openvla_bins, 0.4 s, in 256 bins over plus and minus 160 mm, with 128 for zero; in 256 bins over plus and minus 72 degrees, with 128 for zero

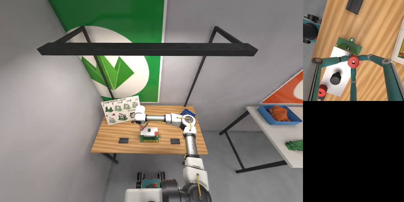R -91 272 1033, 0 66 76, 14 -75 65, 28, tips 0 -20 199, 18 10 199, -17 10 199. Base. Camera 1120, 0 -66 -76

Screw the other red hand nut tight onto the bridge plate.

128 128 128 128 185 195 18 128 130 127 127 127 128 129 127 128 128 128 128
